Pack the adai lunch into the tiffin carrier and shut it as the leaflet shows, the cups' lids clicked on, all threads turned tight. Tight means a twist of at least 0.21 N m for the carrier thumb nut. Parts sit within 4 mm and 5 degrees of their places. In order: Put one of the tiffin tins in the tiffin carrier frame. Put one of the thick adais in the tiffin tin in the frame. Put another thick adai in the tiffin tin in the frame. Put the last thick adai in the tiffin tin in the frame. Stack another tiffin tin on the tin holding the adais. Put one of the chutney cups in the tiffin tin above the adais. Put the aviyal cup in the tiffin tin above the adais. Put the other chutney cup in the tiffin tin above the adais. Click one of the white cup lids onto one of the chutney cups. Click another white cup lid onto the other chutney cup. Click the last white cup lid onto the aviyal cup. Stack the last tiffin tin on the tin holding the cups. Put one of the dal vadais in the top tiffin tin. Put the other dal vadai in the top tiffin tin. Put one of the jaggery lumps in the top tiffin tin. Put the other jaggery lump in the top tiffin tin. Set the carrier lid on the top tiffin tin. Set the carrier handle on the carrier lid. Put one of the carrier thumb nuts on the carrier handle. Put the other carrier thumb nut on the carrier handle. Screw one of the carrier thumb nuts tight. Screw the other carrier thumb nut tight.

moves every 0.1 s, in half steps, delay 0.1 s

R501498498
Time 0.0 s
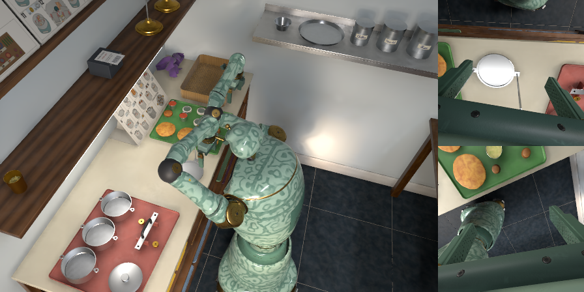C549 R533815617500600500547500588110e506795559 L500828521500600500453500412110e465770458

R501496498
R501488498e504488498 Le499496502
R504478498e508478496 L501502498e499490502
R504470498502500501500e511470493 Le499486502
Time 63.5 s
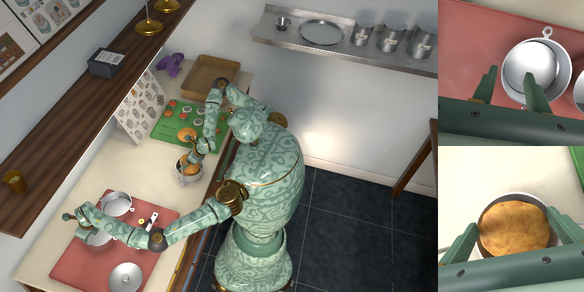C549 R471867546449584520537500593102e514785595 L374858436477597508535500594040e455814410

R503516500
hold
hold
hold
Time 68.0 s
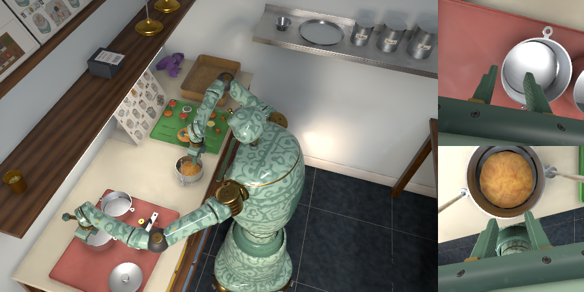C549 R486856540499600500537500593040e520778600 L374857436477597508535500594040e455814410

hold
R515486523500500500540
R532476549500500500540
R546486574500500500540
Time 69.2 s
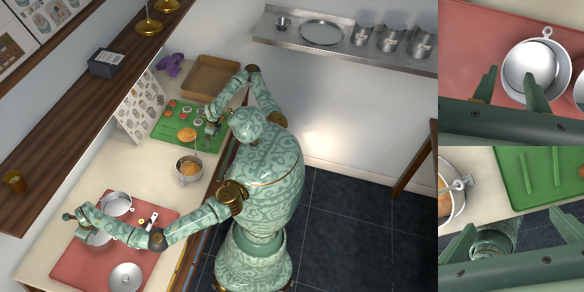C549 R505860580499600499537501593110e555787629 L374857436477597508535500594040e455814410

R431528578
R413526565
R405522556
R401520551
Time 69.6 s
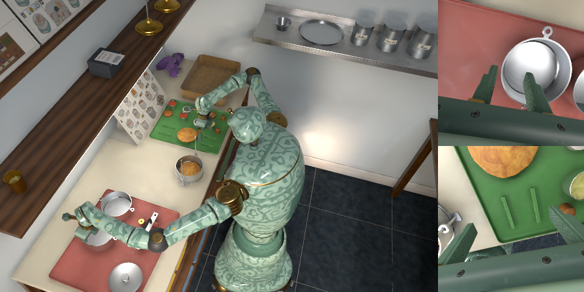C549 R492866597500600499537501593110e554793629 L374857436477597508535500594040e455814409

R401520548
R410520543
R423518537500502503500
R454510522
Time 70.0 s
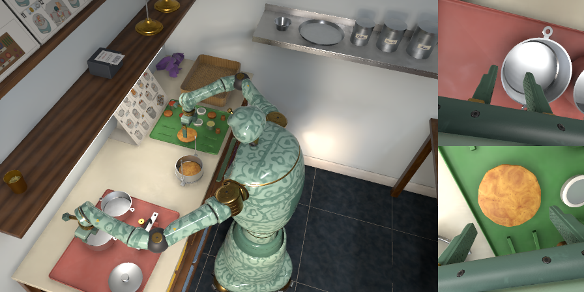C549 R472870607501600499537500593110e539798624 L374857436477597508535500594040e455814409

hold
hold
R500498500
R497502500
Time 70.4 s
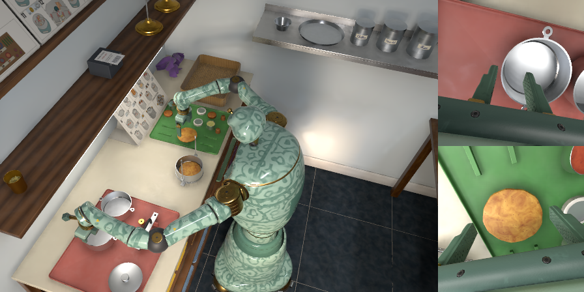C549 R466871610500600499538500593110e535800621 L374857436477597508535500594040e455814409

R492520501
R487540503
R489550504
R493544502
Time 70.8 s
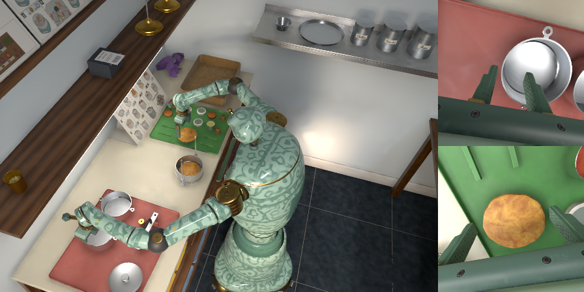C549 R464876611500600499538501593110e534803620 L374857436477597508535500594040e455814409

R500530500502500501500
R505514497
hold
hold
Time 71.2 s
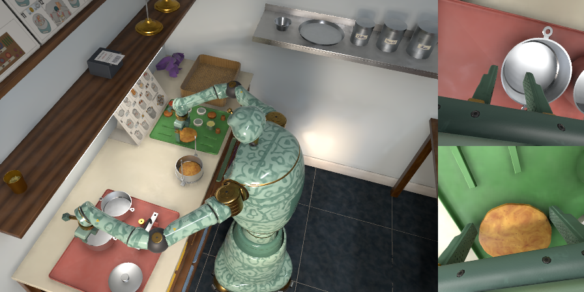C549 R464883611500600500538500593110e532807620 L374857436477597508535500594040e455814409

R502498501
R502498501500500500489
hold
hold
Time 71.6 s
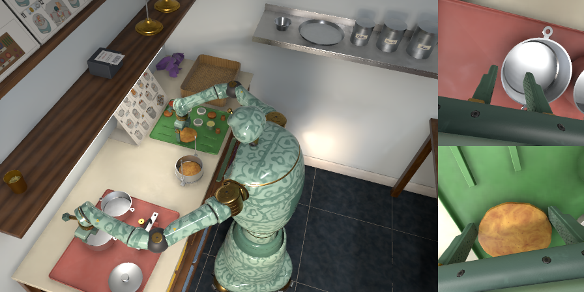C549 R464883611500600500538500593103e533807620 L374857436477597508535500594040e455814409

hold
R499482494
R497452487
R490436466
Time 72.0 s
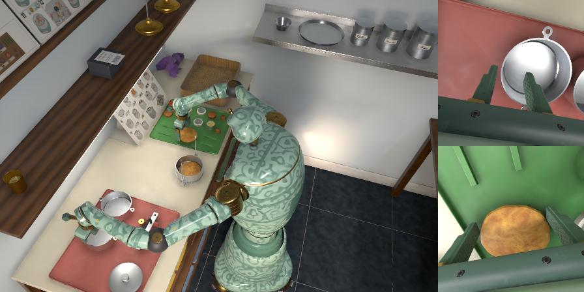C549 R464880610500600500538500593101e533806620 L374858436478597508535500594040e455814409

R480444437e471460476
R470458416
R467466408
R467470408502498504500
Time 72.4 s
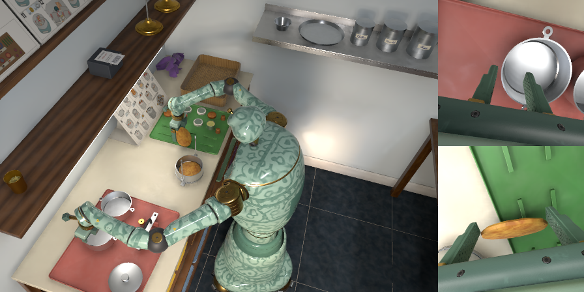C549 R459869596500600500538500593099e528799616 L374858436477597508535500594040e455814409

R466470410505498512500
R466470412506500518500
R479482447
R492492481
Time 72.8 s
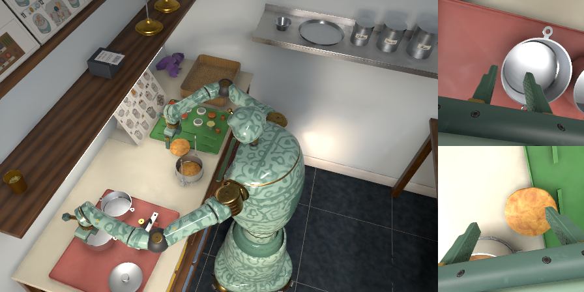C549 R451863577491599504537500593099e519793606 L374858436477597508535500594040e455814410

hold
R502500501
hold
R502500501500500500511
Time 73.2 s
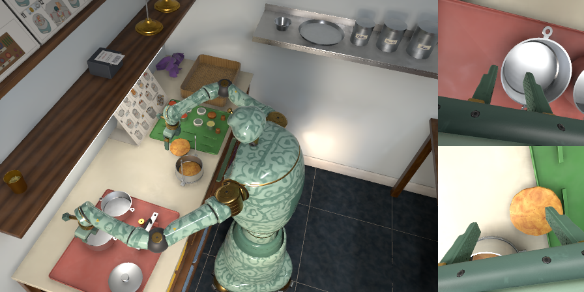C549 R451863577491600504537500593099e519794606 L374858436477597508535500594040e455814410

R510512519498500496500
R521528541498500490500
R526536553495500488500
R524536553495500488500
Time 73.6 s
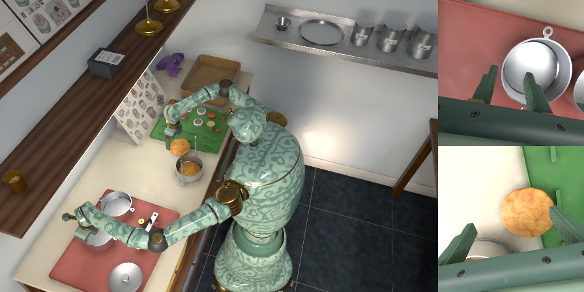C549 R454868584497600502537500593110e522797609 L374858436477597508535500594040e455814409

R516524534
R507510514500500497500
hold
R501498498
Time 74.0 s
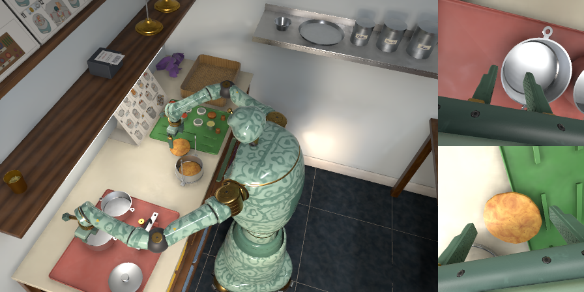C549 R456872589500600500537500593110e523800611 L374857436477597508535500594040e455814409

hold
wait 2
R501496498
hold
hold
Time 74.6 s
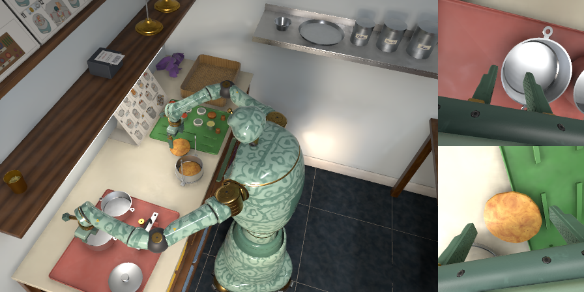C549 R456871589500600500537500593110e523800611 L374858436477597508535500594040e455814410

hold
R497516497500488500500
R493530496500476500500
R490538497500470500500
R490538497500472500500
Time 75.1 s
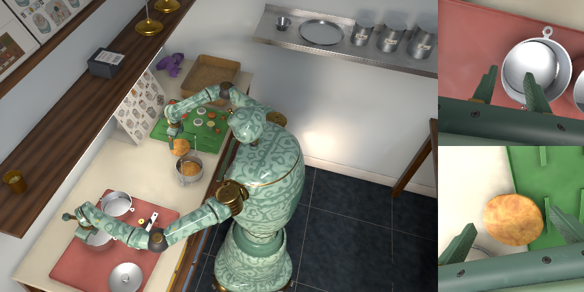C549 R455875588500600500527500596110e521804610 L374858436477597508535500594040e455814410

R493538496500478500500
R497534495500486503500
R503522497500494503500
R508512499
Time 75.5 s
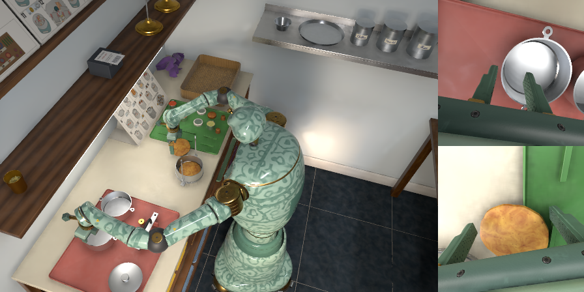C549 R454882587500600500513500599110e520808608 L374858436477597508535500594040e455814410

R507504501500500500500
hold
hold
R504502501498502499489
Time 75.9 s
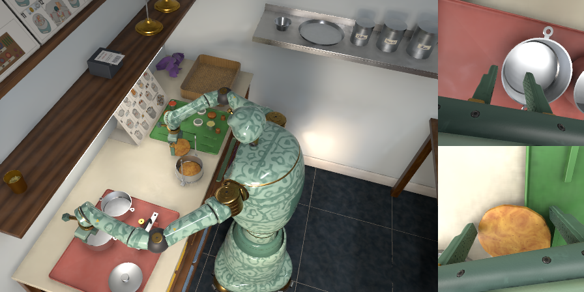C549 R454884587500600500512500599110e520809609 L374858436477597508535500594040e455814409

hold
hold
hold
R501496498
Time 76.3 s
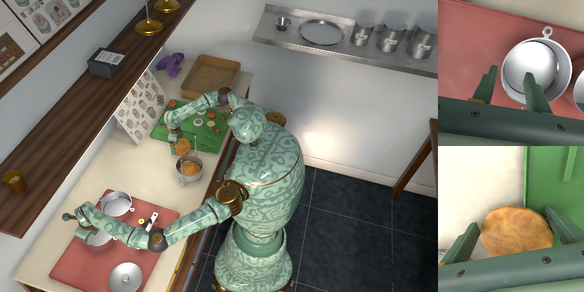C549 R454884587500600500512500599099e521809609 L374857436477597508535500594040e455814410

R498464496502502504500
R490430490504506511500
R473416470505510519500
R456424446505514525500
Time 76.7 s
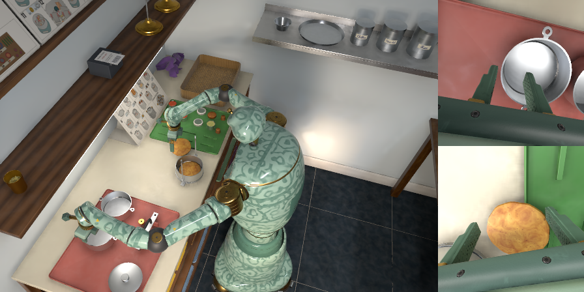C549 R453874586494600501515499599099e521805610 L374857436477597508535500594040e455814410

R444442426506516528500e472460464
R445456416506516528500e468460453
R466458410507516529500e475462458
R495458408507514529500e485456467
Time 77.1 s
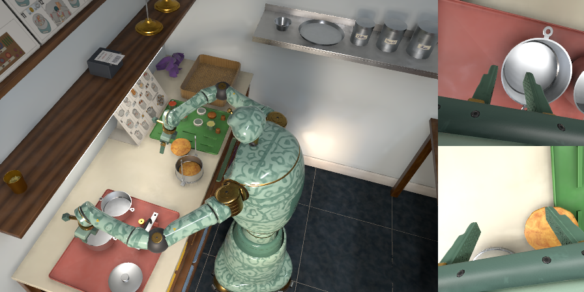C549 R441862567473596509528499596099e515794601 L374858436478597508535500594040e455814410

R536472421508514528500
R570488436508514525500
R594506448
R600516458502504504500
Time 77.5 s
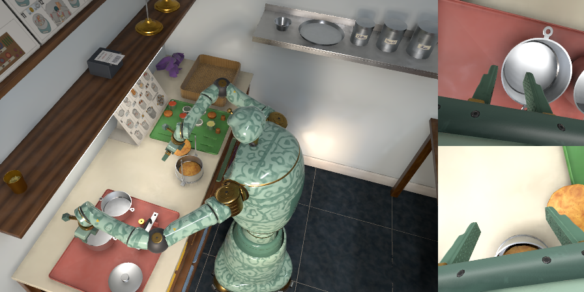C549 R451858554458589516536500593099e515786598 L374857436478597508535500594040e455814409

R592520467
R578518471
R548512483
R518504494
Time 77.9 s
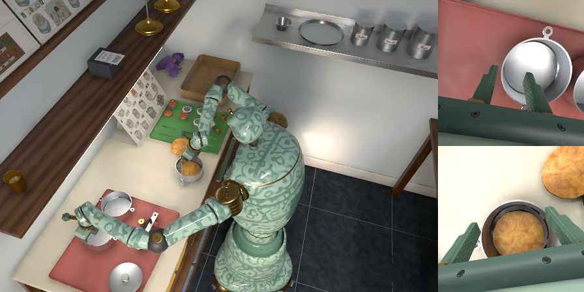C549 R468862547457589517537500593099e517781597 L374857436478597508535500594040e455814410

hold
hold
R503464500498496493511
R504430498495492488500
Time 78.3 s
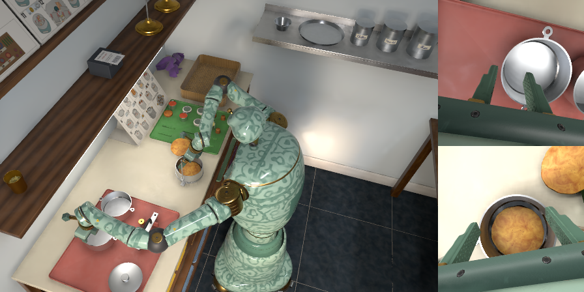C549 R469860547459590516536499593107e517779597 L374858436478597508535500594040e455814409

R504408498494490482500
R503402500494488479500
R498400509492488478500
R495410522494488479500
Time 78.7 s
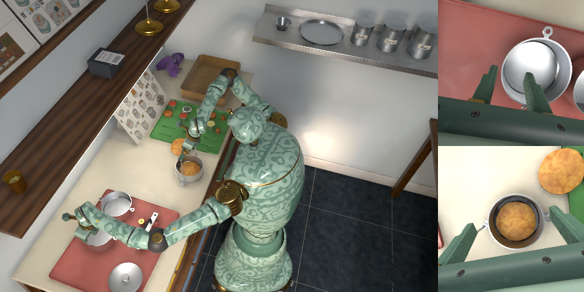C549 R470842546469595510529500596110e523772599 L374858436477597508535500594040e455814409

R485452550494488479500
R476498573495488478500
R473538584495490478500
R475556578497490479500
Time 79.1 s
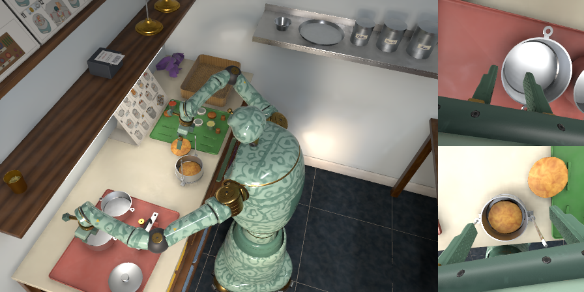C549 R465837560486599503520500598110e527775606 L374858436477597508535500594040e455814409

R479564573498490480500
R479566573497490482500
R476570573497492487500
R476570571499496494500
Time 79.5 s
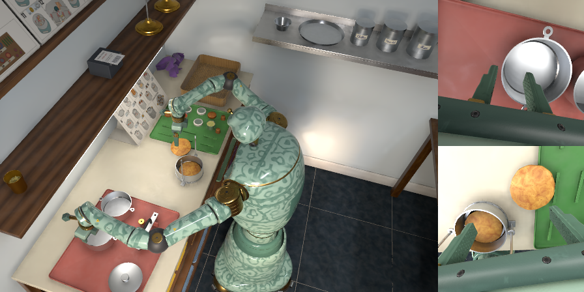C549 R460851576499600499513501599110e524788610 L374857436477597508535500594040e455814409

R476574563
R479578558
R484578541
R491570524
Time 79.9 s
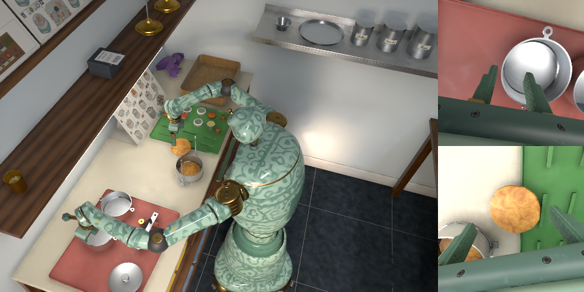C549 R456867588501600499512501599110e523800611 L374857436477597508535500594040e455814409

R495544509
hold
hold
hold
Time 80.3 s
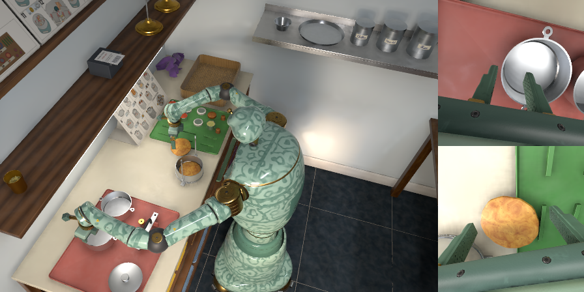C549 R456873589500600500512500599110e523803611 L374857436477597508535500594040e455814409

R498522496
R495544493
R496552492
R498544493
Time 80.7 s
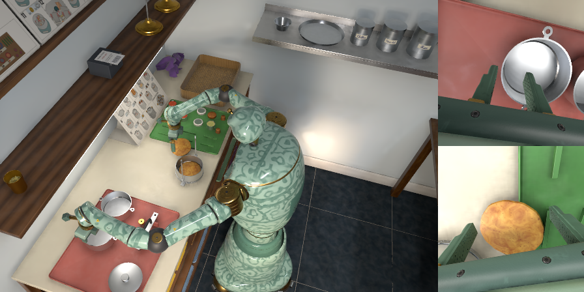C549 R455880588500600500512500599110e521808610 L374858436478597508535500594040e455814409

R504528495
R507514498
R508514499497500500489
hold
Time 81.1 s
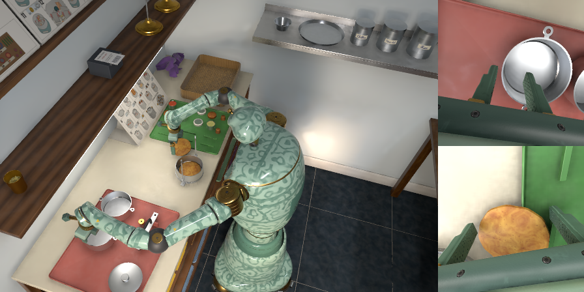C549 R455883589500600503512497599101e521809610 L374858436477597508535500594040e455814409

hold
hold
R505494491494504501500
R502462491495506503500
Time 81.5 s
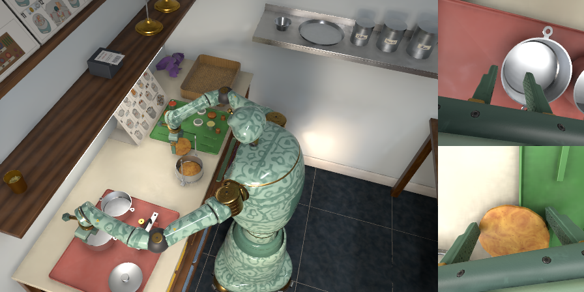C549 R455883589499600503512497599100e521809610 L374858436477597508535500594040e455814410

R493426489497508510500
R481408479499510520500
R466418462502512525500
R450442444505514525500
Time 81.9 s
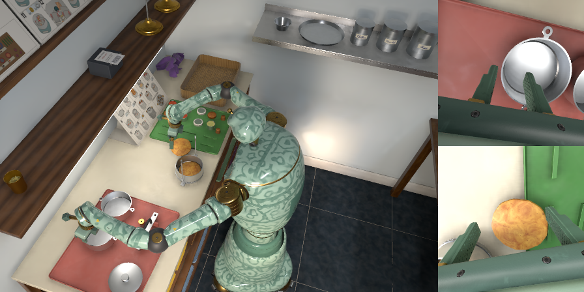C549 R451866584487599503519500598099e523800611 L374857436477597508535500594040e455814409

R444460426505514525500
R448470418505514525500
R469474415505514525500e470470455
R503478414507514524500
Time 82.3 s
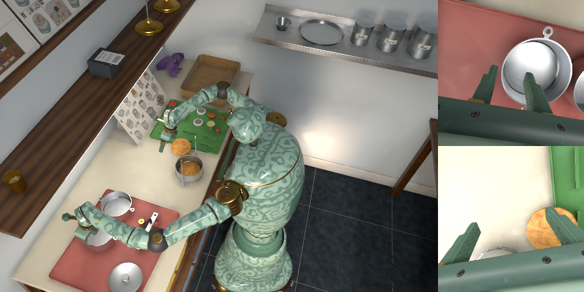C549 R441860569472596508528500596099e517796604 L374858436478597508535500594040e455814409

R538484422508512522500
R566498438508510519500
R582510454504506514500
R590518463
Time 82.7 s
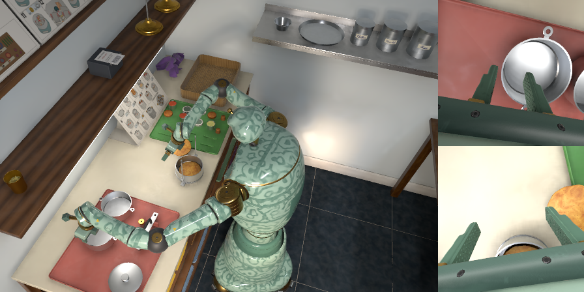C549 R452858553458589516536500593099e516786599 L374858436478597508535500594040e455814410

R589518467
R580516472
R558512480
R528506492
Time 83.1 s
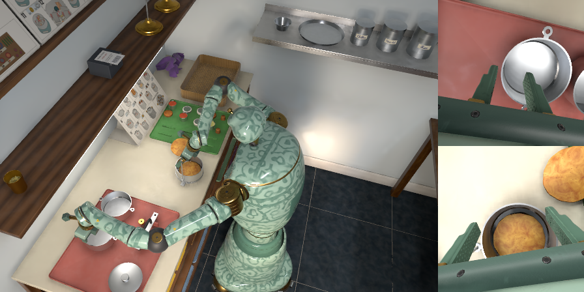C549 R467862547457589516536501593099e517783599 L374857436478597508535500594040e455814410

hold
hold
hold
R500466500501500498511
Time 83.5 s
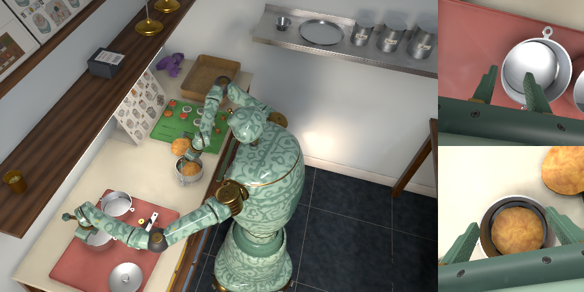C549 R469862547457589516536500593099e517783599 L374857436477597508535500594040e455814410

R500430500
R497406500
R492404504
R470416514498500499500
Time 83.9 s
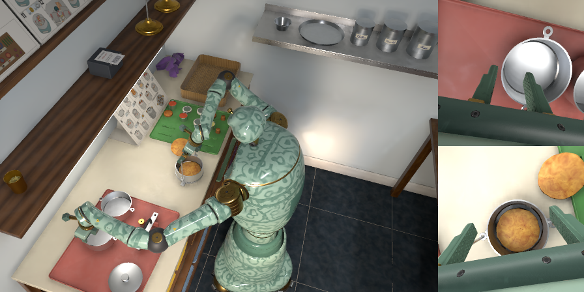C549 R468845547458589517536500593110e522772599 L374857436477597508535500594040e455814410

R448442525498498496500
R429486533496494489500
R424524536494490482500
R430550544492490481500
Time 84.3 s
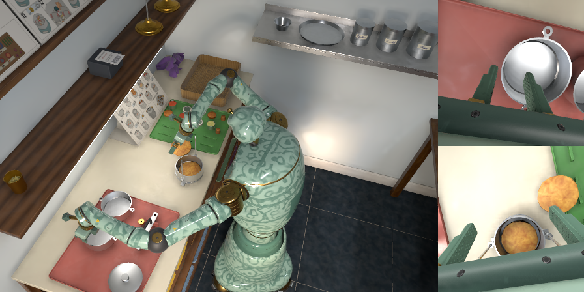C549 R457839552463592513533500594110e523773600 L374857436477597508535500594040e455814410

R442560551494488482500
R465566562494488482500
R484566570495488481500
R505564576495490481500
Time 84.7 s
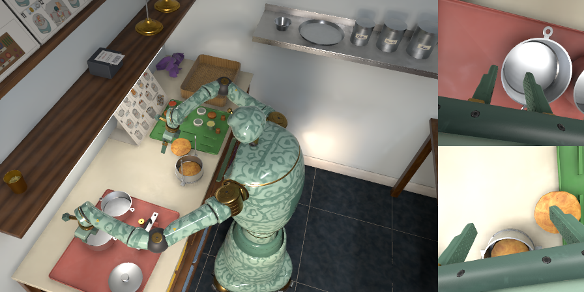C549 R447852564477597506525500597110e518787602 L374858436477597508535500594040e455814409

R522560577495490481500
R533558579497488482500
R537558577498488480500
R533554564498490480500
